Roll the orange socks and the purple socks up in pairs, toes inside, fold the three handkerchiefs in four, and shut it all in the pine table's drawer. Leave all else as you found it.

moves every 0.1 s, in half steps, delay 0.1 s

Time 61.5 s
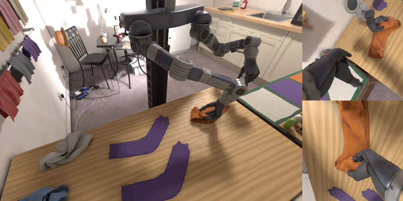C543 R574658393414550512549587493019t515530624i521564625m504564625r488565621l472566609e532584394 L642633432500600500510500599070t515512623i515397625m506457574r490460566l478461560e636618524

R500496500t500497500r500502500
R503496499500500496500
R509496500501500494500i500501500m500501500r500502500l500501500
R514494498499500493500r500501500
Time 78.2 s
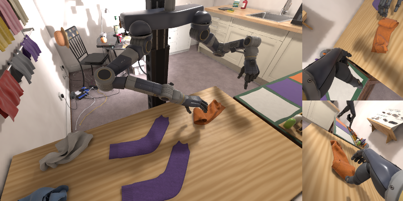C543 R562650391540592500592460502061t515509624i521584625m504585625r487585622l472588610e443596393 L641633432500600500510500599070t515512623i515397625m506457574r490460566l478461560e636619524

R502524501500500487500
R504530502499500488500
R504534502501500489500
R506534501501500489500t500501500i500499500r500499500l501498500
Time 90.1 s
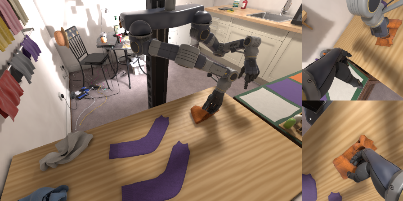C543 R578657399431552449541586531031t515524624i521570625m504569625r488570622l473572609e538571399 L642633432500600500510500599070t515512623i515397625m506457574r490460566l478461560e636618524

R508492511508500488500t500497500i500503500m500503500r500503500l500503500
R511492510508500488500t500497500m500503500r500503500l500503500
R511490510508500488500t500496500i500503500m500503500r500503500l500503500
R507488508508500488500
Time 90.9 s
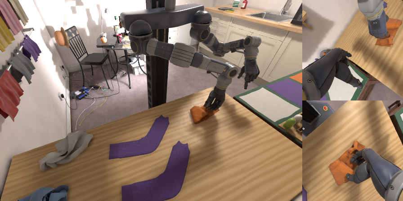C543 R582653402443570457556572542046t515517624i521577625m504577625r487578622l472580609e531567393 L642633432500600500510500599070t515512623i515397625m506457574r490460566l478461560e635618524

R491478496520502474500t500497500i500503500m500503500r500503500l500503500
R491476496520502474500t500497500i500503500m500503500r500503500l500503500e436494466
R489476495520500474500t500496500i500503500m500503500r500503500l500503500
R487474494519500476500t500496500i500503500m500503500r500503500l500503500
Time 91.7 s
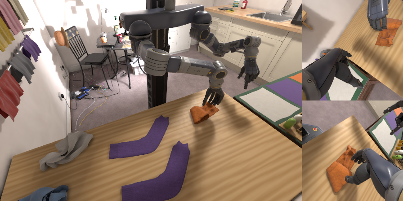C543 R580645401472594479576534556059t515509624i521584625m504584625r487584622l472587609e503567380 L641632432500600500510500599070t515512623i515397625m506457574r490460566l478461560e636618524

hold
R479500492505504489500t500498500i500502500m500502500r500502500l500502500
R460500482512508479500t500497500i500504500m500504500r500504500l500503499e419516482
R451500478514508476500t500497500e402522485
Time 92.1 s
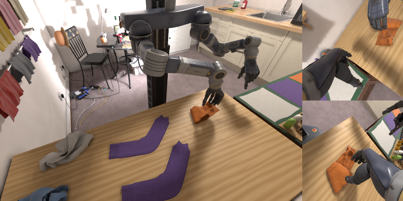C543 R579645400475595481577531555060t515509624i521584625m504584625r487585622l472588609e500568379 L642633432500600500510500600070t515512623i515397625m506457574r490460566l478461560e636618524

R454502480514508476500t500497500i500503500m500504500r500504500l501502499e408532492
R461506483513508478500t500497500i500503500l500504499e410542498
R467506486513510478500t500496500i500504500m500504500r500504500l499506498e417548506
R468508488514510476500l499505498e420550512
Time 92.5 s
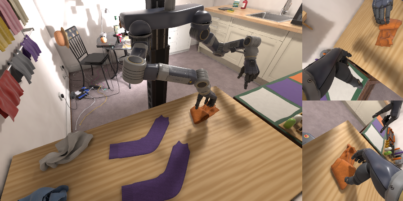C543 R570646396492599493585510552068t515505624i522588625m504589625r487589622l473588609e479574377 L641632432500600500510500599070t515512623i515397625m506457574r490460566l478461560e635618524

R470508488514508476500t500496500i499503500m500504500r500504500l500504498
R474508489515508479500l500503499
R479508492515508478500t500496500i500504500m500503500r500503499
R485512495514508476500i500503500l500501500
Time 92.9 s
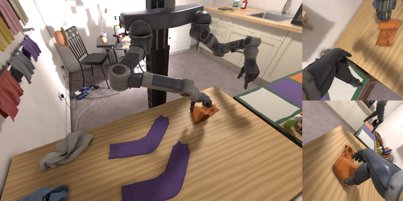C543 R565648394510599504588489546077t515501624i521592625m504593625r487594622l472594607e463586381 L641632432500600500510500600070t515512623i515397625m506457574r490460566l478461560e636619524

R490514497512508477500l500501499
R494516499508506484500r500501500
R496520500505502489500e488534519
R499526502504500491500e496532516
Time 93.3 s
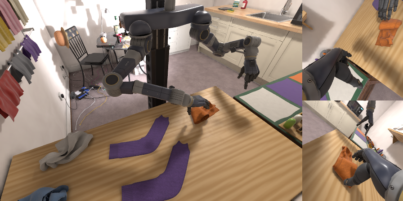C543 R563651393526596511587472540081t515498624i521595625m504595625r487595621l473594607e453600388 L641632432500600500510500599070t515512623i515397625m506457574r490460566l478461560e636618524

R501532503504500493500
R503534504504500493500
R504534504504500493500r500498500l499502499
R506522505503500495500t500505501i500498501m500499500
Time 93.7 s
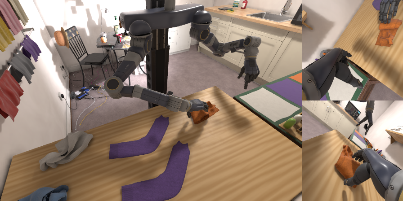C543 R564657393532594514585465539082t515498624i521595625m504595625r487596621l473593608e453608392 L641633432500600500510500599070t515512623i515397625m506457574r490460566l478461560e635618524

R506508505502500496500t500503500i500497500m500497500r500496500l499500500
R506502505502498496500i500499500m500499500r500495500l499500500
R507504504t500505500i500498500m500499500
R507504504502498496500t501511501i500495500m500497500r500496500l500499500
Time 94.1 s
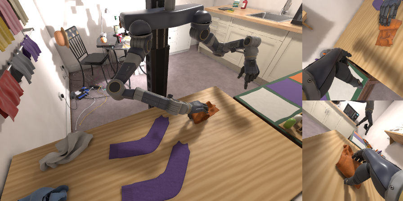C543 R566660394535592516584461538077t515500625i521593626m504593625r487592621l473590609e454612394 L641632432500600500510500599070t515512623i515397625m506457574r490460566l478461560e635618524

R506506505t500508501i500496500
R506506505502498496500t500510500i500495500m500496500r500497500
R506504505502498496500t500508500i500495500m500496500r500497500l499501499
R506504505502500496500t500507499i500495500m500496500r500496500l499500499
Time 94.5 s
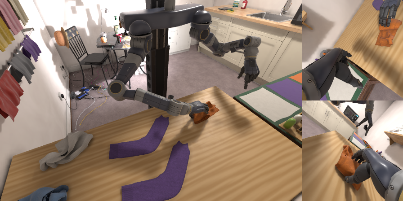C543 R567661395537591517583460539065t515509625i521589626m504590625r487588621l473586610e455614394 L641633432500600500510500599070t515512623i515397625m506457574r490460566l478461560e635618524

R506504505502500496500t500507499i500494500m500494500r500494500l499498499
R504502504502498496500t500507499i500493500m500493500r500493500l499496499
R504502504502498496500t500507499i500493499m500493499r500493500l500495498
R504500504502500496500t500507499i500493499m500493499r500493500l500495499
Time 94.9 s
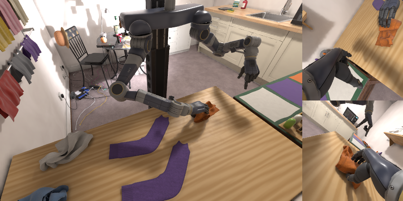C543 R569662395538590519581457539049t515518624i521581626m504583625r487581621l473582610e457616395 L641633432500600500510500599070t515512623i515397625m506457574r490460566l478461560e635618524

R503500504500500496500t500507499i500493499m500493499r500493500l500495500e503502499
R501500503500498496500t500506499m500494500r500494500l500495500e503502499
R502500501t500505499i500495500m500495500r500495500l500495500
R504500502501498498500i500496500m500496500r500496500l500495500
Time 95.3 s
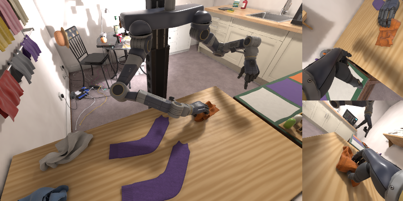C543 R570662396541589520580455540033t515526623i521573625m504575624r487573621l473575609e457617395 L641633432500600500510500600070t515512623i515397625m506457574r490460566l478461560e636618524

R503502504502498496500t500504500i500496500m500496500r500496500l500496500
Ri500496500l500497500
R499500502502500496500t501505500m500497500r500497500l500497500
Rt501506499i500496499m500496500r500496500l500497500
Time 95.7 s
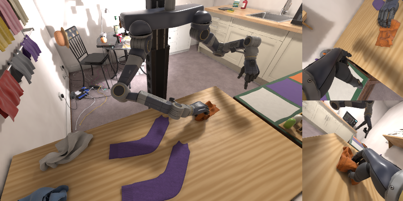C543 R571662396542588521579453540026t515529623i521569625m504570625r487568621l472570609e458618396 L641633432500600500510500599070t515512623i515397625m506457574r490460566l478461560e636618524

R499500502501500498500i500496499m500496500r500496500l500497500
R499500502502498496500t500506499i500495499m500496500l500497500
Rr500497500
Rm500497499l500498500
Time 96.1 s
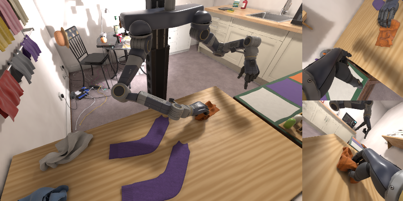C543 R571662396544587522577451540020t516532623i521566624m504567625r487565622l472567609e458620397 L641633432500600500510500599070t515512623i515397625m506457574r490460566l478461560e636618524

Rt500503500i500497500r500497500l500498500
Rt500505498i500496499m500497499l500498500
Rt500506498i500495499m501497499l500498500
Rt500507498i500495499m501496500r500498500
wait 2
R499500502i500495499r500497499l500499500
Rt500507498m500497499
hold
Rt500508498i500495499
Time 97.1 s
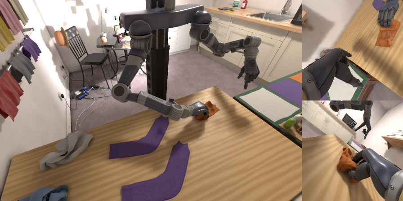C543 R571662396544587523577450540016t516533623i521564625m504564625r487561622l472561609e458620397 L641633432500600500510500599070t515512623i515397625m506457574r490460566l478461560e636618524

Rm500497499
Rl500499500
Rm500496499
hold
Ri500494499
Rr501498500
R496498500
R485494495497500505500t500509498r500497500l500499500
R475490488496500509500
R473490487495500511500m500496499
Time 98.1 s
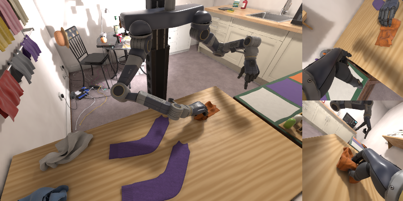C543 R569662396542588521578453541015t516533623i521563626m504563625r487560622l472560609e458619397 L641633432500600500510500599070t515512623i515397625m506457574r490460566l478461560e636618524

R478490491495500511500i499494498
R485488495495500511500r501498499
R492488498492500512500t500509497l501499500e501460476
R499488502488498519500m500496499
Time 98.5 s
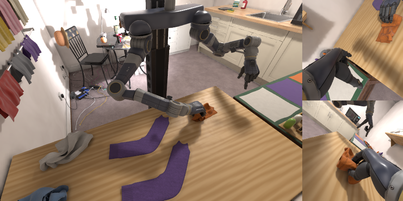C543 R565660393534592518582461542015t516533624i521563625m504563625r487559622l472560609e455613394 L641633432500600500510500599070t515512623i515397625m506457574r490460566l478461560e636618524

R503488504485498526500
R506486505484498528500r500498500
R507486508485498530500
R507488508485498530500e557420461
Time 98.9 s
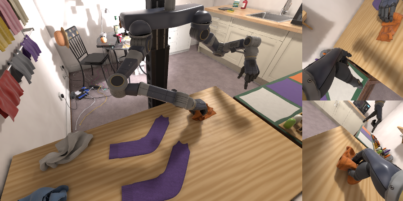C543 R565657393515598508587483547014t516533623i521563625m504562625r488558622l473559609e460599385 L641633432500600500510500599070t515512623i515397625m506457574r490460566l478461560e635618524

R507488508484496528500e560422469
R510490507484496528500
R509492509484498528500
R509492509482498527500
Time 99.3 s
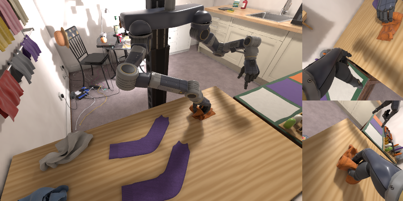C543 R566655394493600496587508549014t516533623i521562625m504562625r488558622l473559609e473582378 L641633432500600500510500599070t515512623i515397625m506457574r490460566l478461560e635618524

R511494510482498527500
R513494511484498528500e583454503
R513494511484496528500t500509498e581456509
R514496512482496527500
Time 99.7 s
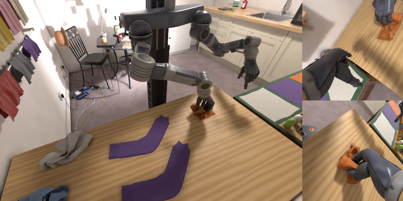C543 R568654396472595484581532548014t516533623i521562625m504561625r488558622l473559609e489571377 L641633432500600500510500599070t515512623i515397625m506457574r490460566l478461560e635618524

R514498512482496527500
R513498511482496527500i500494499
R512500512482498527500t500510497
R512502512482498527500m500497499r500498500l500499500
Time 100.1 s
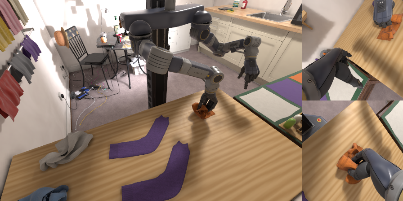C543 R571653398454584471571555545013t516533624i521562625m504561625r488558622l473559609e507566381 L642633432500600500510500599070t515512623i515397625m506457574r490460566l478461560e635618524

R513504511482498527500i500494498m500496499e580500537
R513508511482498527500e575502542
R513508511482496527500t500511497
R512510512482496527500r500499499
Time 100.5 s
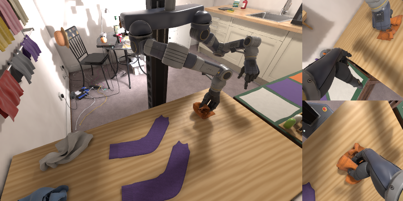C543 R574654399438568460557574537013t516533624i521561625m504561625r488557622l473558609e524565388 L642633432500600500510500600070t515512623i515397625m506457574r490460566l478461560e636618524

R510512512480498526500
R510514512480498526500i500494499
R511512510484498523500r500499500
R507510508491498513500l500499500
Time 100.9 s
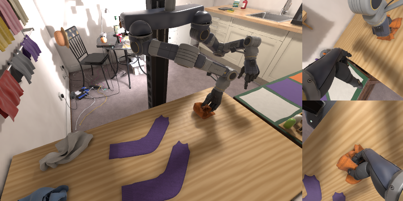C543 R576656401427548451540588527012t516533624i521561625m504560625r487557622l473558609e538571399 L642633432500600500510500599070t515512623i515397625m506457574r490460566l478461560e636619524

R505508507i499493498m500496499r500498500
R501506503t500512497
hold
Rl500499500
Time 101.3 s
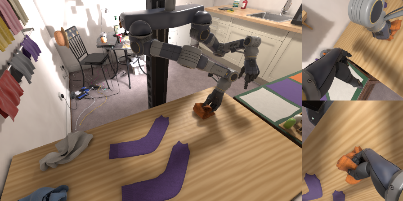C543 R578658402426544449536590525012t516533624i521561626m503560626r487556622l473557609e542575404 L641633432500600500510500599070t515512623i515397625m506457574r490460566l478461560e636619524

Ri500493498
Rm501496498r500498500
Rt500513496
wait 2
Rm500496499
hold
R501498503
R505500507
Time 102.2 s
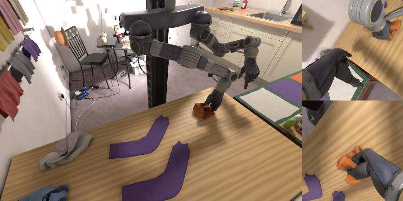C543 R578658402426544449536590525012t516533625i521561626m504560626r487555622l473556609e542574403 L642633432500600500510500599070t515512623i515397625m506457574r490460566l478461560e636619524

R507500508
R507500508e511500514
R505500507t500512496r500499499
R503498504t500507498i500496499m500498499r500502499l500503500
